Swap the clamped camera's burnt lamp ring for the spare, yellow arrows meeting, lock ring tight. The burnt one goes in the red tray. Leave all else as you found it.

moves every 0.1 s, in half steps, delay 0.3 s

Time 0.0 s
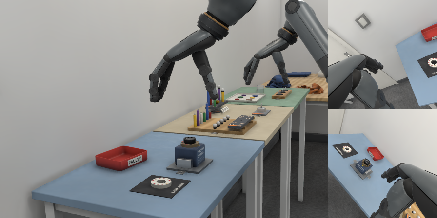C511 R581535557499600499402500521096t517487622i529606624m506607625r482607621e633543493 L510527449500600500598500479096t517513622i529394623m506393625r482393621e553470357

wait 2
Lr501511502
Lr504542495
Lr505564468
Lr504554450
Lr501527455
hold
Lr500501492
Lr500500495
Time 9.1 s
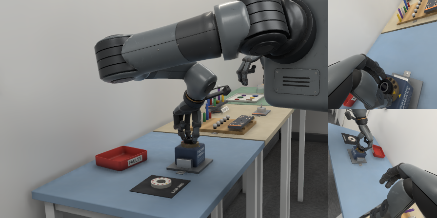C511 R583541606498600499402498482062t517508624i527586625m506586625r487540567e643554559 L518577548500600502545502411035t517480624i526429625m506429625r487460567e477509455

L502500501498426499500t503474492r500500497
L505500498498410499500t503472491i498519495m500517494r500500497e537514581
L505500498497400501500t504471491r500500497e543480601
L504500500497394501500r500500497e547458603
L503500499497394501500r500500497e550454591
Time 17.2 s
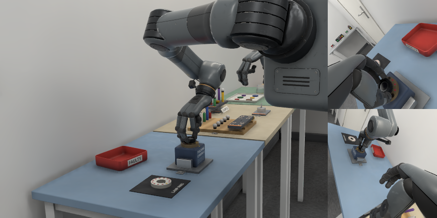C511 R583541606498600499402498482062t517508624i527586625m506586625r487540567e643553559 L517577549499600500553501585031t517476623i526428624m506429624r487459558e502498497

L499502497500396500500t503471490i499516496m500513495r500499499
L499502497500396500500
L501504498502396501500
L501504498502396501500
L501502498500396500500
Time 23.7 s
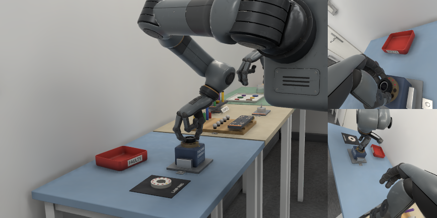C511 R583541606498600499402498482062t517508624i527586625m506586625r487540567e643553559 L518577549499600500587501550031t516476623i526429624m506428624r487460559e500489496

L499502497500398500500r500499499
L499502497500396500500
L499502497502396501500
L499502497502396501500
L499502497500396500500
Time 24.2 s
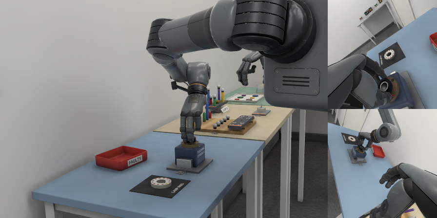C511 R583541606498600499402498482062t517508624i527586625m506586625r487540567e643553559 L517577549499600499516501599031t517476623i526429625m506429624r487458558e503500497

L499502497501396498500
L499504497503396499500
L501504498502396501500
L501502498502396501500
L499502497502396501500
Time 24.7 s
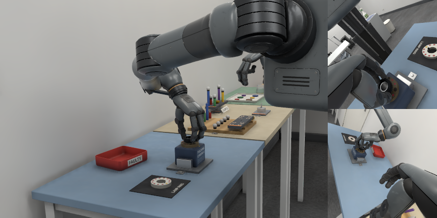C511 R583541606498600499402498482062t517508624i527586625m506586625r487540567e643553559 L517577549501600499420501559031t517476623i526429625m506429624r487458557e492510484

L498502499502394501500
L500502500502394501500e461490405
L498500499504398502500
L498498499504412500500
L500496500504430500500
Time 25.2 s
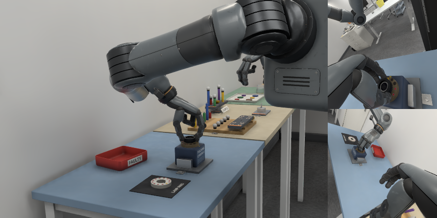C511 R583541606498600499402498482062t517508624i527586625m506586625r487540567e643554559 L517577548501600499406500465031t516476623i526429625m506429624r487458557e479512460

L500496500502460501500
hold
L500496500502498501500
hold
hold
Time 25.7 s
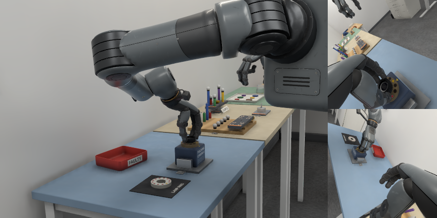C511 R583541606498600499402498482062t517508624i527586625m506586625r487540567e643554559 L517577548501600500437501423031t516476623i526429625m506429624r487458557e476506450

L499498502500502500500t504478494i499512497m500510497r500499499
L497498501500504500500t501492498i500504499m500504499r500499500
L498498499500512500500t500501500i500499500m500499500r500501500
L500498500500526500500i500499500m500499500r500501501
L500500500500550500500t499502500i500499500m500498500
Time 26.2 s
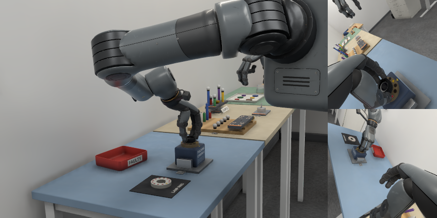C511 R583541606498600499402498482062t517508624i527586625m506586625r487540567e643553559 L517576548501600501436501423032t517477623i526429625m506428624r486457557e476507450

L498502499500574500500t499502500i500498500m500498500
L500504500500592500500t499506500i500496500m500495500r500500501
L501504503500602500500t500505500i500496500r500501505
L501502503499606502500i500498500m500496500r500501505
L502502501499606502500m500499500r500501506
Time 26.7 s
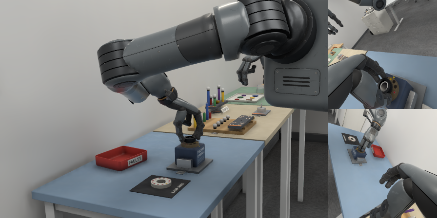C511 R583541606498600499402498482062t517508624i527586625m506586625r487540567e643553559 L517577548501600500405501468039t517480623i526425625m506424625r487458558e479512460

L502500501499606502500m500501500r500501505
L502502501499606502500
L500500500501606503500r500500502
L500500500501606503500
L500500500499606502500
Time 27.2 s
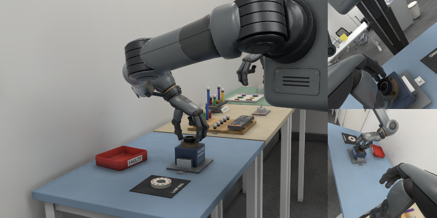C511 R583541606498600499402498482062t517508624i527586625m506586625r487540567e643554559 L517577549501600500416501555045t517484623i526423625m506422624r487460565e489511481

L500500500501608503500
L500500500501608503500
L500500500501606503500
L500500500501606503500
L500498500499606502500
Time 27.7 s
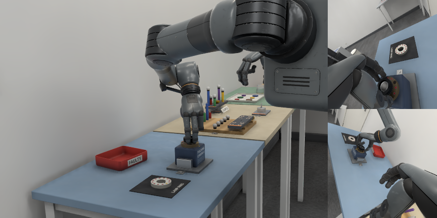C511 R583541606498600499402498482062t517508624i527586625m506586625r487540567e643553559 L517577549500600500512500599045t517484623i526423625m506423624r487460566e502501497

L501498498500606500500
L501498498500604500500
L501498498500606500500
L501500498500606500500
L503500499500604500500
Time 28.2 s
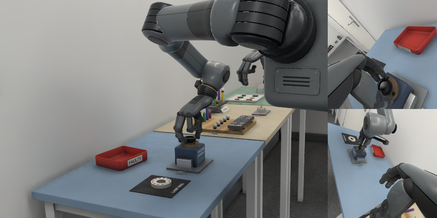C511 R583541606498600499402498482062t517508624i527586625m506586625r487540567e643554559 L517577549499600500591501542045t517484623i526423625m506423624r487460566e500487495

L501498498500604500500
L499498497500604500500
L499500497500602500500
L502500496500590500500
L499498497501570498500
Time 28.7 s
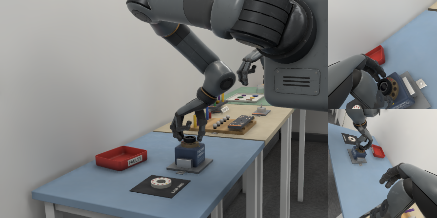C511 R583541606498600499402498482062t517508624i527586625m506586625r487540567e643554559 L518577549499600501584502446045t517484623i526423625m506423624r487460566e492474484

L498500499501538498500
L499500502500512500500
hold
hold
L500500500501494498500t500498501i500503500m500503500
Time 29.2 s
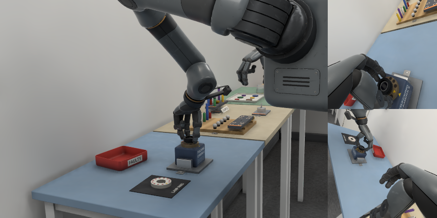C511 R583541606498600499402498482062t517508624i527586625m506586625r487540567e643554559 L518577548499600501544502410045t517484623i526423625m506423624r487460566e487469475

L501500498501488498500t500492501i499509500m500508500
L501498498500478500500t500492500m500509500
L500500500500464500500t501492499i500504499m500504499
L502502501500444500500t501484496i499508498m500507497r500500497
L502500501500424500500t503473491i499513496m500511495e527524549
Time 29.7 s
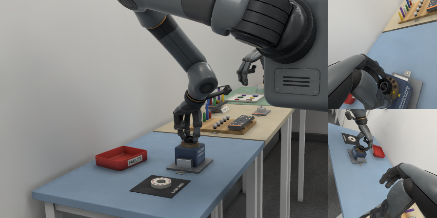C511 R583541606498600499402498482062t517508624i527586625m506586625r487540567e643554559 L518576548500600502552502415035t517479624i526428625m506428625r487460566e487470476

L502500501500410500500t503472491i499514497m500512496r500500497
L500500500498400499500t503471490i499517495m500515495r500500497
L499500502498396499500t503472491i499517496r500500497
L500500500497396501500
L500500500499396502500r500500497
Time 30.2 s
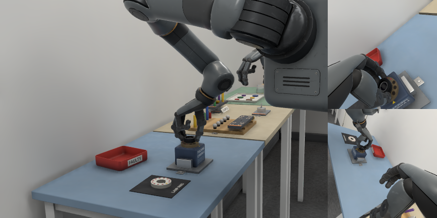C511 R583541606498600499402498482062t517508624i527586625m506586625r487540567e643554559 L518577548499600502593501463031t516476623i526428625m506428624r487460563e492475485

L501500498500396500500
L501500498500396500500
L501500498500396500500t504471490r500499498
L501502498500398500500
L501502498501398498500
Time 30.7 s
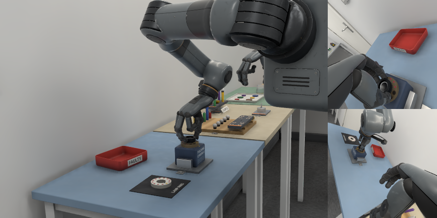C511 R583541606498600499402498482062t517508624i527586625m506586625r487540567e643554559 L517576549499600500575501566031t516476623i526429625m506429624r487460559e501492497

L501502498501396498500r500499499
L501502498500396500500
L502502496500396500500
L502502496502396501500
L501502498502396501500
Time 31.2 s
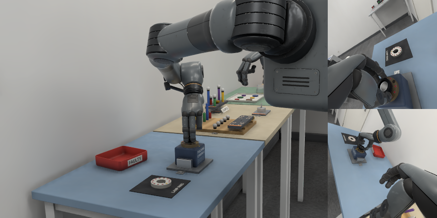C511 R583541606498600499402498482062t517508624i527586625m506586625r487540567e643554559 L517576549500600499496501600031t517476623i526429625m506429624r487458557e502502496

L501502498503396499500
L501502498503396499500
L501502498500396500500
L501502498500396500500
L501502498502394501500
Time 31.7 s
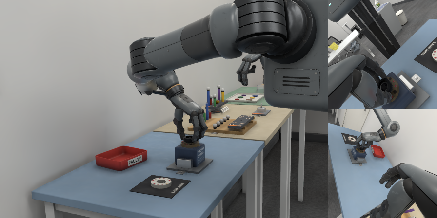C511 R583541606498600499402498482062t517508624i527586625m506586625r487540567e643554559 L517576548501600499409501542031t517476623i526429625m506429624r487458557e489512480

L500500500504394502500
L500500500504398500500
L500498500504412500500e476468435
L500496500503430499500
L500496500501460498500
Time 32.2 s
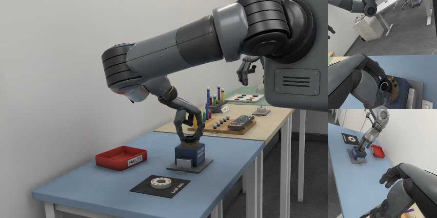C511 R583541606498600499402498482062t517508624i527586625m506586625r487540567e643554559 L517577548501600500415501448031t517476623i526429625m506429624r487458557e478513455

L500498500500486500500
Lt503474492i499514496m500512496r500499499
Lt502480494i499511497m500509497
R499500497 L500498500
R488504488503496499500e514494502 L500490500500498500500
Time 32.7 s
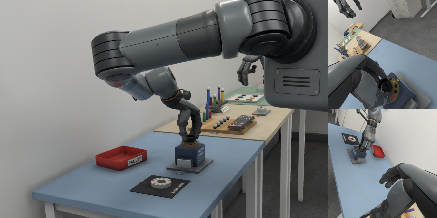C511 R583541606498600499402498482062t517508624i527586625m506586625r487540567e643554559 L517576548501600501437501422031t517476623i526429625m506429624r487458557e476507450

R473508477503490499500e527488503 L500482500
R461512464500484500500e534480506 L498468499
R449516452499480502500e535474511 L493458495500504500500
R434518441499474502500e534466521 L479456478500516500500
R426522433500470500500e515470526 L460462461500528500500
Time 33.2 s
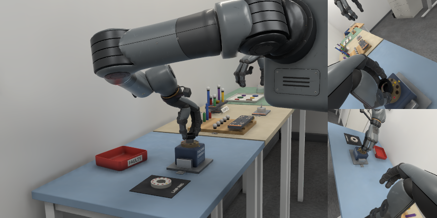C511 R578543601499600500403499475062t517508624i527586625m506586625r487540567e648551560 L517572548501600501438501422031t517477623i526429624m506429624r486457556e475504449

R423524430500470500500e483488523 L442464447500534500500t502478494i499512497m500510497
R420524428499470502500 L431466438498538499500t502475493i499513497m500511497
R420524428499468502500 L427470432498542499500t503472491i499515496m500513496
R421524431499468502500 L426472429500544500500t503470491i499516496
R423526432499470502500 L424474428498544499500m500514495
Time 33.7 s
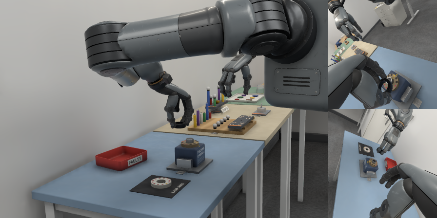C511 R558549584500600500413499450062t517508624i527586625m506586625r487540567e648546566 L505561537501600501420501440031t516477623i526429624m506429624r486457556e474502439

R423526430499470502500 L422474427498546499500
R423526430499470502500e427510503 L422476427497546501500
R423528432499470502500e422510499 L424476428497542501500
R424532433499470502500 L432478436498538499500
R431534438499470502500 L441482444498534499500
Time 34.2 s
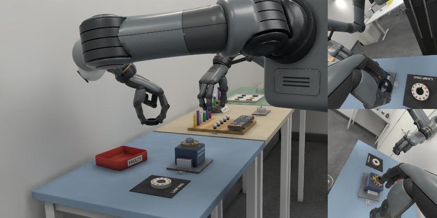C511 R539556566500600499429499429062t517508624i527586625m506586625r487540567e634547570 L487554519501600501403502474031t516476623i526429625m506429624r486457556e474499432

R442532447499474502500 L451486453497530501500
R455532459501480503500 L458488460497524501500t505471490
R475532476501488503500 L469492471499518502500
R492528492 L480494481499512502500t505474492i499514496m500513496
R500518500 L491496490497506501500t504477493i499513497m500511496
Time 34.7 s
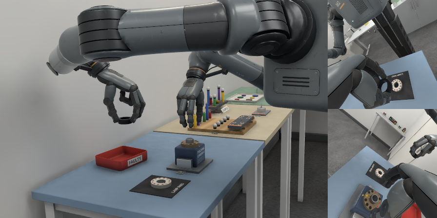C511 R519566549500600499452499412062t517508624i527586625m506586625r487540567e612548569 L469549502502600500400502508031t516476623i526429625m506429624r486457556e474495429

Lt503480494i499512497m500510497
hold
hold
R501514503
R500530504501500498500
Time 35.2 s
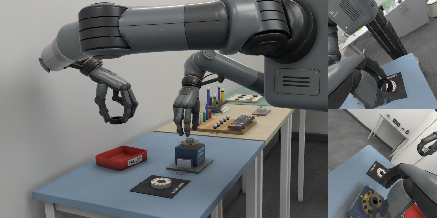C511 R518570548499600499454499411062t517508624i527586625m506586625r487540567e611549568 L467548500501600500401501514031t517477623i526429625m506429624r486457556e474494429

R500534504
R501532503
R502526501
R502520501
R500512500
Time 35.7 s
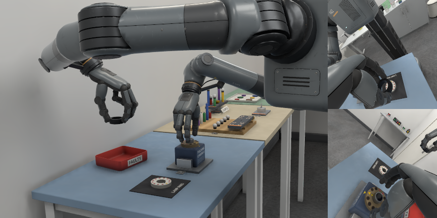C511 R518576549500600499454500411062t517508624i527586625m506586625r487540567e612549567 L467548500501600500401501514031t517477623i526429625m506429624r486457556e474494429

R501508498
hold
hold
Rt500502500i500497500m500497500 Lt501479494i499511497
Rt500508500i499492500m500492500
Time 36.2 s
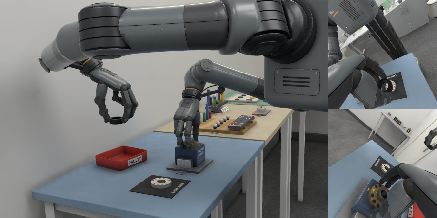C511 R518580549500600499454499411062t517508624i527586625m506586624r487540567e613551566 L467548500501600500401501514031t517477623i526429625m506429624r486457556e474494429

Rt500512500i499489500m500488500
Rt500505500i500498500m500498500r500500499
Rt501514499i500495500m500495499r500500497
Rt502525496i499491499m500491498
R499500502t502526495i499488498m500489497r500500497
R500492500t502528494i499486498m500486497r500500497
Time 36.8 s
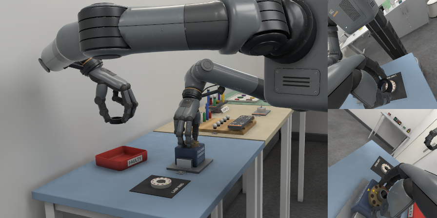C511 R518580549500600499454499411052t517511624i527579625m506580625r487540567e613551566 L467548499501600500401501514031t516477623i526429624m506429624r486457556e474494429

R498480499i499485498m500485497r500500497
R497462501500504500500r500500497
R493454501500508500500r500500497
R468454508500520500500
R440458513500532500500r500501497
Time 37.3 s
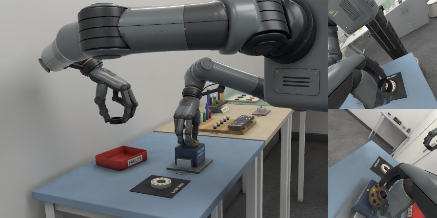C511 R518577549500600500454500411050t517514624i527580625m506580624r487540562e613550567 L467548500501600500401501514031t516477623i526429624m506429624r486457556e474494429

R413470519500540500500
R398482524500546500500
R391492525502550501500r500501499
R389500526502552501500
R389510526501552503500
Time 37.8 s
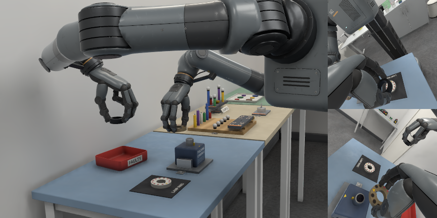C511 R506567552500600499435500424050t517514624i527579625m506580625r487541558e604547567 L467548500501600500401501514031t516477623i526429624m506429624r486457556e474494429

R391520525501550503500
R404532520502546501500
R421538516504540502500e455468489
R445546511503534503500e473470506
R468548513503528503500e489482506
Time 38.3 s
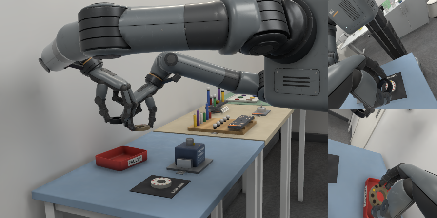C511 R473568559500600499406500466050t517514624i527579625m506580625r487542557e581539560 L467548500501600500401501514031t516477623i526429624m506429624r486457556e474494429

R488544508501516503500e496498498
R497532503e502504496
R501520498 Lt503480495
hold
hold
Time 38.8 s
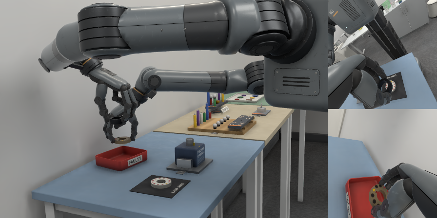C511 R462580562499600500401499490050t517514624i526579625m506580625r487542557e576535560 L467548500501600500401501514031t516477623i526429624m506429624r486457556e474494429

R501498503500502500500
hold
hold
R498514499
R499530497
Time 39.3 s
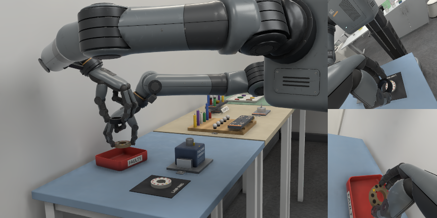C511 R462581562499600500400499491050t517514624i527579625m506580625r487542557e577535560 L467548500501600500401501514031t517477623i526429624m506429624r486457556e474494429

R501540498
R500540500
R500534500
R500528500502500501500
R501520498
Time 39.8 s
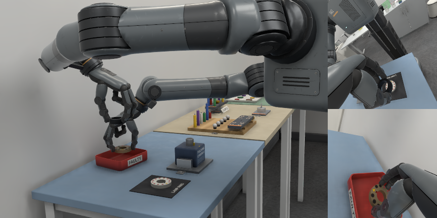C511 R462587562499600500400499491050t517514624i527579625m506580625r487542557e576536558 L467548500501600500401501514031t517477623i526429624m506429624r486457556e474494429

R501514498
hold
hold
hold
Rt501514498i499493499m500493498
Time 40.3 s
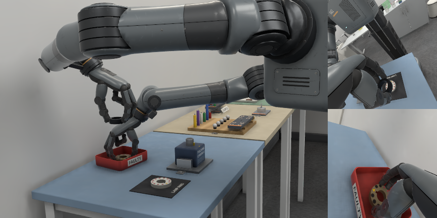C511 R462594562499600501400499491050t517514624i527579625m506580625r487542557e575538556 L467548500501600500401501514031t517477623i526429624m506429624r486457556e474494429

R502498501t500499500i500499500m500499500
R500496500i500501500m500501500
R500496500t500499500i500502500m500502500
R500496500t500499500i500503500m500503500
R502492501t500498500i500503500m500503500
R500478500t500492500i501508500m500507500r500499504
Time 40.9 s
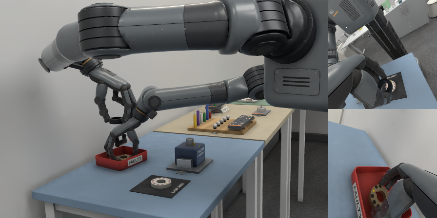C511 R462594562499600501400499491054t516511624i527581625m506582625r487542557e575538556 L467548500501600500401501514031t517477623i526429624m506429624r486457556e474494429

R501462498t500494500i501506500m500505500r500499505
R502440494500496500500i500504500m500503500r500499505
R508424491500492500500t501500500r500499506
R521420466498484499500
R537428440498476499500
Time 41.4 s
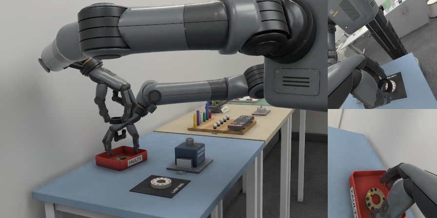C511 R462585561499600501401499490067t516505624i527588625m506588625r487541562e577536559 L467548500501600500401501514031t517477623i526429624m506429624r486457556e474494429

R549446421500474500500r500500502
R557464409500474500500e532514516
R561480404499474497500
R561494404499474497500
R560508402498474499500
